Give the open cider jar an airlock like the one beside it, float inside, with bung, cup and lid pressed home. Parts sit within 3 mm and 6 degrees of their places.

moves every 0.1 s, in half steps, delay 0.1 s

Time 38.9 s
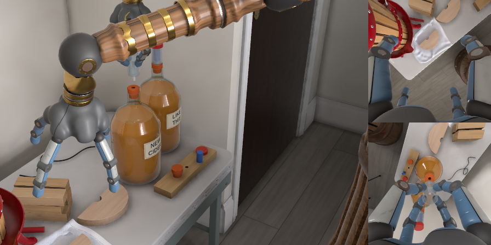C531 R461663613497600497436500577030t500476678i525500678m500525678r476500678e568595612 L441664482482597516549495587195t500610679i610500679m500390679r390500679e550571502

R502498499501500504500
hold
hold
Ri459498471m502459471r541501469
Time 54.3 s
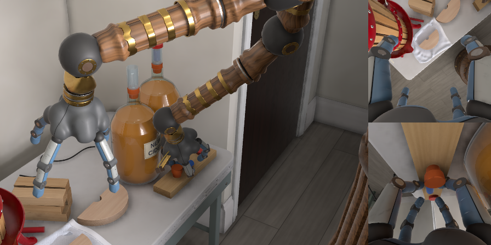C531 R505754608525585547480457588050t500466678i536500679m500536679r464500679e566625570 L441664482482597516549495587195t500610679i610500679m500390679r390500679e550571502

Rt500503501i495500500m500495500r505500500
Rt500503501m500495500r505500500
Rt500504500i495500500m500495500r505500500
Rt500505500i495500500m500495500r505500500
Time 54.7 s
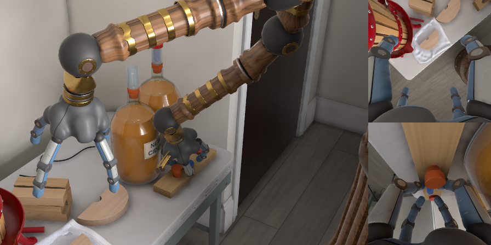C531 R505754608525585547480457588042t500470679i532500679m500532679r469500679e566625570 L440664482482597516549495587195t500610679i610500679m500390679r390500679e550571502

Rt500505500i495500500m500495500r505500500
Rt500504500i495500500m500495500r506500500
Rt500499500i500499500m500495500r506500500
Rm500494500r506500500
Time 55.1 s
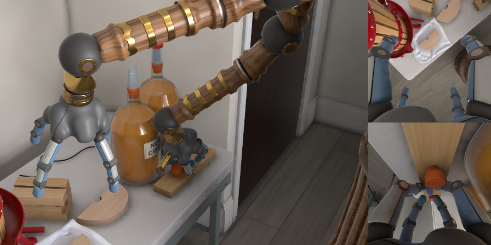C531 R505754608525585547480457588032t500474679i528501680m500526679r475500679e566625570 L441664482482597516549495587195t500610679i610500679m500390679r390500679e550571502

Rm500494500r506500500
Rm500494500r506500500
Rm500494500r506500500
Rm500494500r506500500
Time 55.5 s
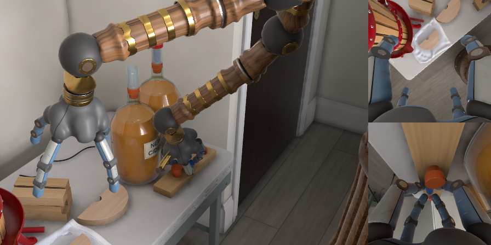C531 R505754608525585547480457588027t500472679i529500679m500519679r481500680e566625570 L441664482482597516549495587195t500610679i610500679m500390679r390500679e550571502

Rm500494499r507500499
Rm500493499r507500499
Rm500494499r507500499
Rt500502499i496500498m500497498r503500498
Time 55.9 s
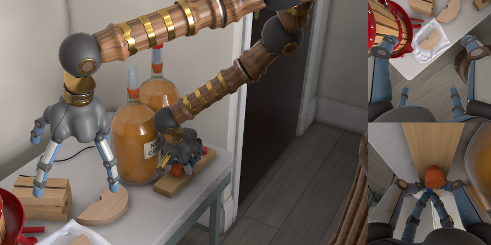C531 R505754608525585547480457588022t500472679i529500679m500514680r488500680e566625570 L441664482482597516549495587195t500610679i610500679m500390679r390500679e550571502

Rt500505498i491500496m500493495r507500495
Rt500506498m499492495r508500495
hold
Rm499494496
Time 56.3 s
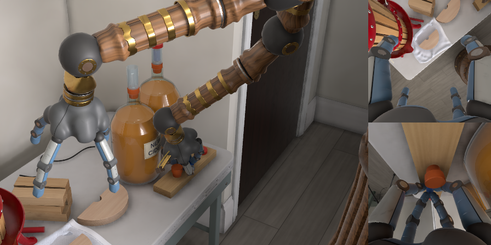C531 R505754608525584547480457588017t500475678i525501677m501512678r489499678e566625570 L441664482482597516550495587195t500610679i610500679m500390679r390500679e550571502

Ri495499498m499493496r507501496
Rt500504497i493499497m499492495r508501495
Rt500503498i496498498m499495497r506501496
R504492501
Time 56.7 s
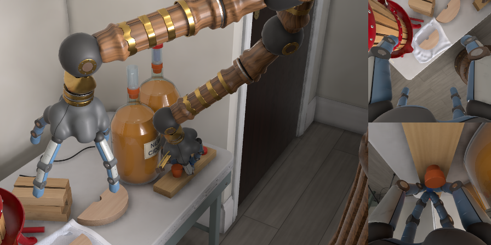C531 R505754608525584548480457588015t500476678i524502677m502510677r491498677e566625570 L441664482482597516549495587195t500610679i610500679m500390679r390500679e550571502

R505482503499500504500
R508470504501504510500i496498499m498496498e539498514
R512464504503508514500t500503499i495498498m498494497r506502497e550496517
R516468503503514520500i494498497m498493496r507502496e558494521
